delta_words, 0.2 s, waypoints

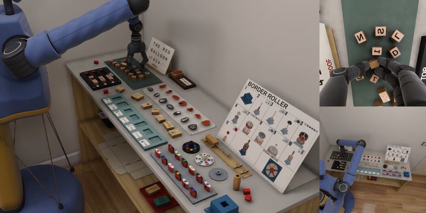R -136 1038 2144, 0 100 0, -91 0 -42, 15, tips 0 -19 176, 15 21 178, -15 16 177. Base. Camera 1065, 0 52 85, 100 0 0

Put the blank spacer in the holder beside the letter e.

R close 15t500506498i500491497m500498499 B500500500
